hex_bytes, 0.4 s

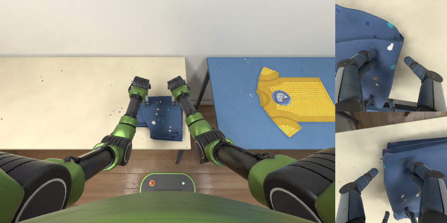R 47 861 531, 0 100 -4, -3 -4 -100, 59, tips 0 -39 145, 12 37 147, -12 38 147. L -140 861 532, 0 100 -4, -10 4 99, 59, tips 0 38 145, 12 -38 146, -12 -37 147. Base. Head 0 63. Camera 1724, 0 89 45, 100 0 0

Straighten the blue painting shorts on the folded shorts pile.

7FC814734800800800C8F8008E180280071E8078007158008057ED73F800800800C978007188018008D88028008F1804800800800800800
